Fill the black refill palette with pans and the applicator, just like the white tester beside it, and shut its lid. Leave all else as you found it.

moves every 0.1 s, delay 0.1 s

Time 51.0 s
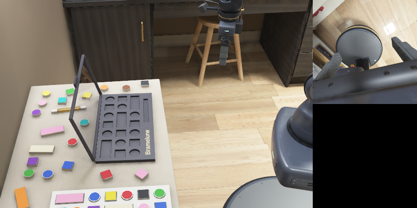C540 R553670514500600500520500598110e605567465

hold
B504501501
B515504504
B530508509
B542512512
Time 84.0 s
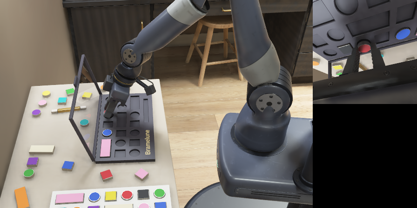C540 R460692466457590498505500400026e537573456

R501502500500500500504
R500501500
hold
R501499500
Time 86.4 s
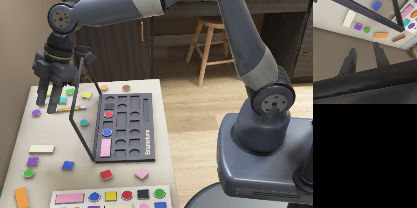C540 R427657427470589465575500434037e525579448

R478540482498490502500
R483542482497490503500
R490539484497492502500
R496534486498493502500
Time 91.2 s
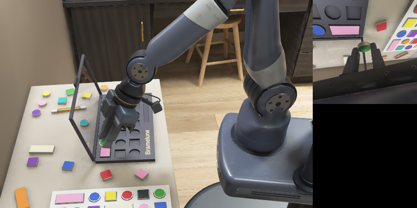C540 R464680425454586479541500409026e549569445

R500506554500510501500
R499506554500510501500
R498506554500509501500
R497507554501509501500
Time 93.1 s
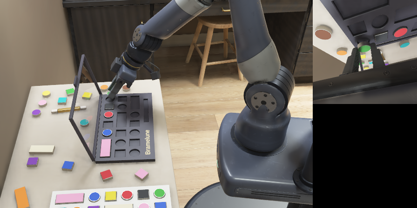C540 R460689486447585497505500400026e539574465

hold
hold
R498502500
R496505500
R497507500
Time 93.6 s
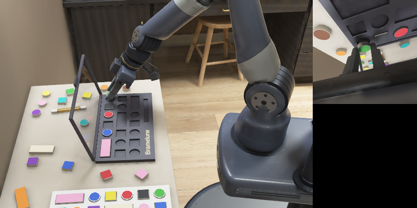C540 R460690486447585497505500400026e538574465

R499506501
R501505500
R501504500500500500510
R501502500500500500504
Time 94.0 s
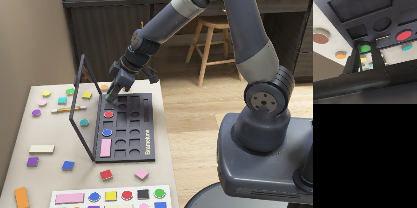C540 R459693486447585497505500400026e536575466

R500499500
R500494500
R500488501
R501486505500497500500
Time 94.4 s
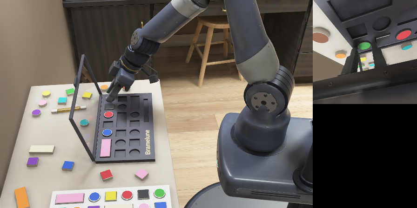C540 R459692486447585497505500400030e536575466

R500487510500494498507
R498488519501489496500
R496490524501485495500
R493491526501484495500
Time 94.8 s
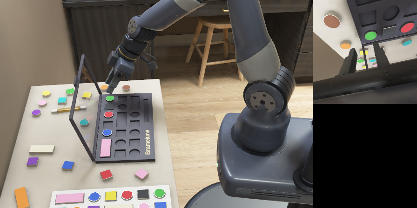C540 R458686492451587492518500402037e539574467

R491493524501483494500
R489494521502483494500
R486495519503483495500
R484496516503483495500
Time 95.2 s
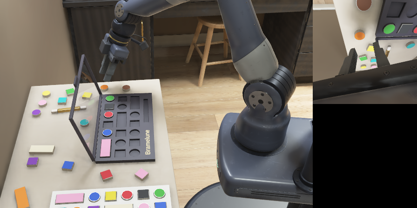C540 R454683502462591483542500409037e533579475

R482497514503483495500
R480497511503483496500
R479497508503484496500
R477497505504484496500
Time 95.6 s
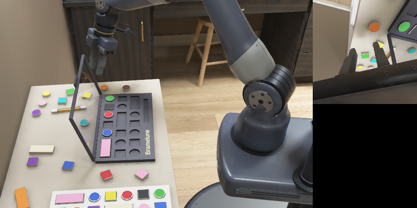C540 R445682508474594479564500423037e525586480

R476498503505483496500
R477499500505483496500
R477500497505483497500
R478500494505484498500
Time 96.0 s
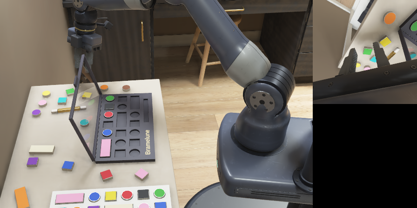C540 R434681509486597480582500443037e514596482

R480501492505484498500
R482502489505483498500
R484502486505483498500
R487503482506484498500
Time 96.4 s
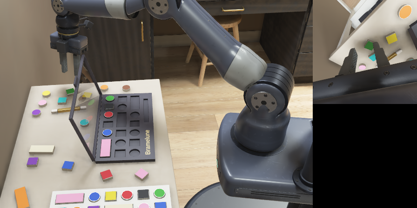C540 R426682505494599485594500465037e505605480

R490505479506483499500
R494506477506483499500
R496506475506484499500
R498505476505486500500
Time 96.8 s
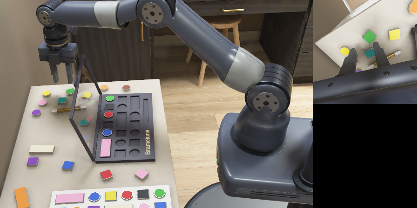C540 R422685495499600494600500490037e501608474

R499505479504487500500
R500504484503490500500
R500502489502493500500
R501500495
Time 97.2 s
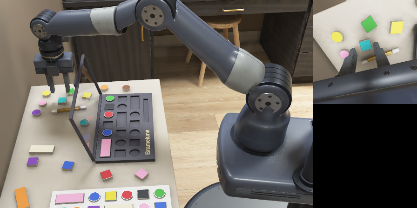C540 R421687487500600500600500508037e500606468

R501500498
hold
hold
R501507500500502500500
R502515500500504500500
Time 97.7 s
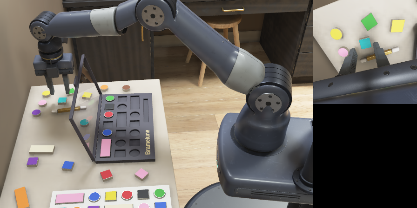C540 R421688486500600500600500509037e500606467

R502517500
R501514500500502501500
R501510500
R501506500
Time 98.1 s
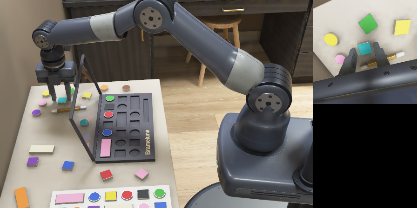C540 R421695486500600500600500505037e499607467

hold
hold
R500499500500500500486
hold
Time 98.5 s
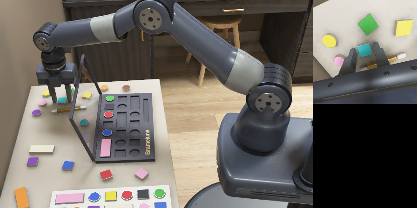C540 R421696486500600500600500505037e498608467

hold
hold
R501498500
R501492500500500500495
R501487501
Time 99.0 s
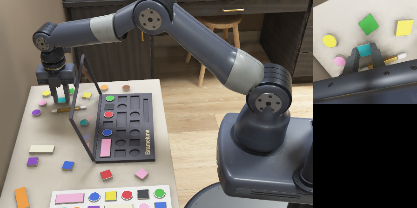C540 R421696486500600500600500505026e498608467

R500485508499499500500
R500485518498499500500
R507484529496499500500
R516484536495498500500
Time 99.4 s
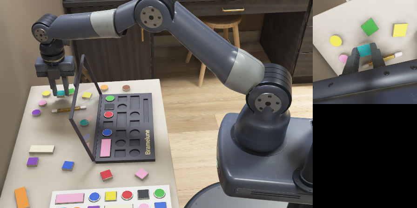C540 R421690489500600499600500506026e499608469

R531486531495499500500
R544489520497501500500
R550489510499502500500
R553490505500503499500
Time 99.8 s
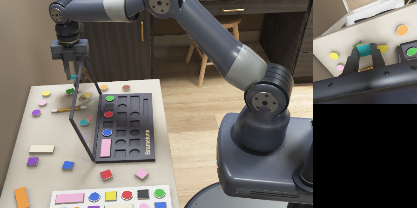C540 R433684502500600492600501506026e508600476

R552490500501503499500
R552490495501503500500
R546491483
R539493471500501499500
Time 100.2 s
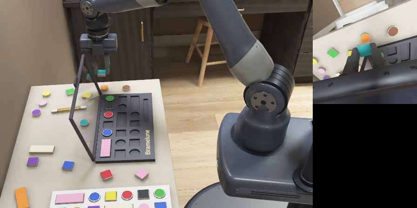C540 R455680503499600493600501502026e524584473

R528497460501500499500
R518501453
R510504449501500500500
R507506448501500500500
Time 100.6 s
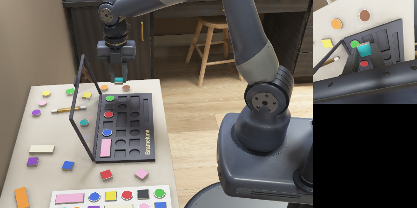C540 R469679487499600494600501502026e535575464

R505507449501499500500
R504508450501499500500
R503508449501499500500
R502508449501499500500
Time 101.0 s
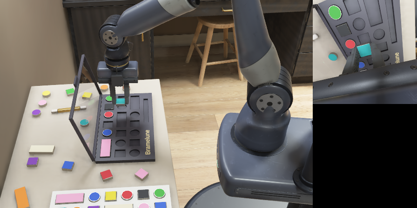C540 R471683464500600497600501502026e538573454

R502509448501499500500
R503510450501499500500
R503509456501499500500
R502508463
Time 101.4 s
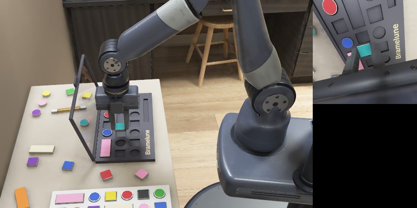C540 R472687441500600499600500504026e536573446

R501507472500499500500
R501505481
R500502491
R500500498
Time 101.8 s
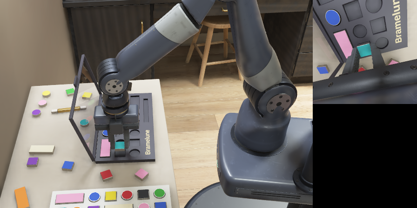C540 R473690428500600500600500505026e534574440

hold
hold
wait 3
R501499502
hold
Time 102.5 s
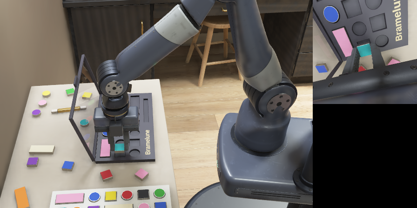C540 R473690427500600500600500505026e534575440

hold
R500500500
hold
R500503500
R500506499
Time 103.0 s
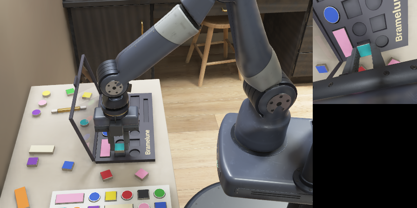C540 R473690427500600500600500505026e534575440

R501507499
R501507500
R500506501
R500504501500500500510
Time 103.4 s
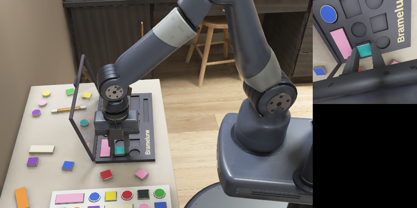C540 R473693427500600500600500505026e532576440

R501502501500500500504
R501500500
R501494500
R501487502
